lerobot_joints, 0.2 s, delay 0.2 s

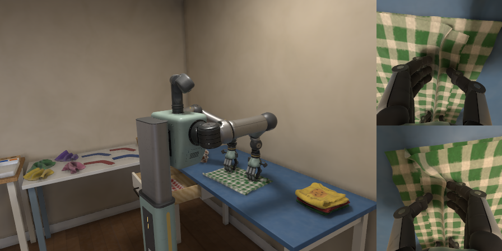R joints 97 16 -120 82 -62 12 -23, 569 -100 859, -3 1 -100, -100 1 3, 28, tips 0 -23 145, 23 22 147, 0 23 147, -23 23 146. L joints 97 17 -120 82 -63 12 -24, 567 107 860, -4 -2 -100, 100 1 -4, 29, tips 0 24 145, 23 -23 147, 0 -23 146, -23 -23 147. Torso joints 752. Base. Camera -669 -1098 1559, 57 80 -21, 81 -59 -5
{"right_j1.pos": 96.8, "right_j2.pos": 15.9, "right_j3.pos": -120.4, "right_j4.pos": 81.7, "right_j5.pos": -62.4, "right_j6.pos": 12.2, "right_j7.pos": -23.0, "right_grip.pos": 22, "right_thumb_x.pos": 0.0, "right_thumb_y.pos": -22.8, "right_thumb_z.pos": 144.7, "right_index_x.pos": 23.0, "right_index_y.pos": 22.3, "right_index_z.pos": 146.7, "right_middle_x.pos": 0.0, "right_middle_y.pos": 23.1, "right_middle_z.pos": 146.6, "right_ring_x.pos": -23.0, "right_ring_y.pos": 22.9, "right_ring_z.pos": 146.3, "left_j1.pos": 96.8, "left_j2.pos": 17.1, "left_j3.pos": -120.2, "left_j4.pos": 82.3, "left_j5.pos": -62.7, "left_j6.pos": 12.2, "left_j7.pos": -23.7, "left_grip.pos": 23, "left_thumb_x.pos": 0.0, "left_thumb_y.pos": 23.8, "left_thumb_z.pos": 144.6, "left_index_x.pos": 23.0, "left_index_y.pos": -22.7, "left_index_z.pos": 146.9, "left_middle_x.pos": 0.0, "left_middle_y.pos": -22.8, "left_middle_z.pos": 146.4, "left_ring_x.pos": -23.0, "left_ring_y.pos": -22.8, "left_ring_z.pos": 147.0, "t1.pos": 752.3, "forward.pos": 0.0, "left.pos": 0.0, "turn_left.pos": 0.0}

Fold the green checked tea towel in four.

{"right_j1.pos": 96.5, "right_j2.pos": 15.3, "right_j3.pos": -120.7, "right_j4.pos": 80.0, "right_j5.pos": -62.3, "right_j6.pos": 12.9, "right_j7.pos": -23.9, "right_grip.pos": 34, "right_thumb_x.pos": 0.0, "right_thumb_y.pos": -33.6, "right_thumb_z.pos": 145.7, "right_index_x.pos": 23.0, "right_index_y.pos": 28.9, "right_index_z.pos": 146.7, "right_middle_x.pos": 0.0, "right_middle_y.pos": 26.4, "right_middle_z.pos": 146.6, "right_ring_x.pos": -23.0, "right_ring_y.pos": 25.8, "right_ring_z.pos": 146.3, "left_j1.pos": 96.6, "left_j2.pos": 16.6, "left_j3.pos": -120.3, "left_j4.pos": 80.9, "left_j5.pos": -62.8, "left_j6.pos": 12.9, "left_j7.pos": -24.5, "left_grip.pos": 34, "left_thumb_x.pos": 0.0, "left_thumb_y.pos": 33.4, "left_thumb_z.pos": 145.7, "left_index_x.pos": 23.0, "left_index_y.pos": -26.2, "left_index_z.pos": 146.9, "left_middle_x.pos": 0.0, "left_middle_y.pos": -26.8, "left_middle_z.pos": 146.5, "left_ring_x.pos": -23.0, "left_ring_y.pos": -26.7, "left_ring_z.pos": 147.0, "t1.pos": 752.0, "forward.pos": -0.1, "left.pos": 0.0, "turn_left.pos": 0.0}
